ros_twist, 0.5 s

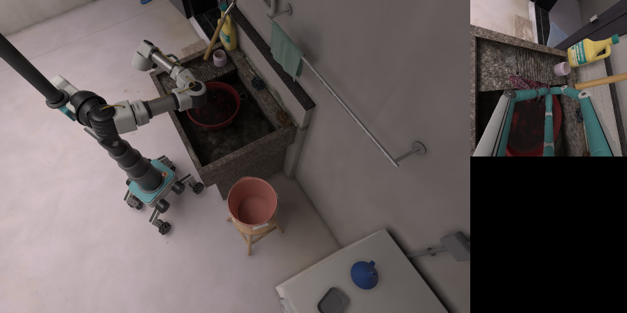R 575 29 1020, 68 6 -73, 44 -83 35, 1, tips 0 -6 199, 6 5 200, -6 4 199. Base. Camera -89 -1029 2230, 29 32 -90, 60 -79 -9

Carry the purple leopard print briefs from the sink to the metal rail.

twist: {linear: {x: 0.024, y: -0.232, z: 0.145}, angular: {x: -0.01, y: -0.21, z: -0.21}}
gripper: {position: 0.074}
thumb: {thumb_x: 0.000, thumb_y: 0.000, thumb_z: 0.000}
index: {index_x: 0.000, index_y: 0.000, index_z: 0.000}
middle: {middle_x: 0.000, middle_y: 0.000, middle_z: 0.000}
cmd_vel: {linear: {x: 0.000, y: 0.000}, angular: {z: 0.000}}
